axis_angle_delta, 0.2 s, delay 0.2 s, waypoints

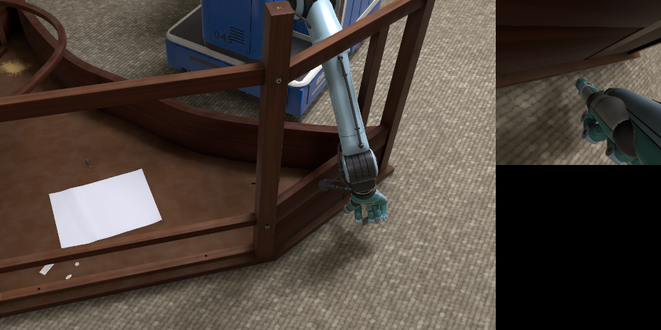R 702 646 50, 42 37 -83, -86 -14 -49, 0, tips 66 124 88, 24 50 75, 5 182 121, -12 45 70, -28 44 65. Camera 1666 823 1287, -60 -34 -72, -51 86 2

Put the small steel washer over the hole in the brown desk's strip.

position: 0.6 1.0 1.0; rotation: 0.27 -0.95 0.15 0.9; thumb: 0.0 0.0 0.0; index: 0.0 0.0 0.0; middle: 0.0 0.1 0.0; ring: 0.0 0.0 0.0; little: 0.0 -0.1 0.1
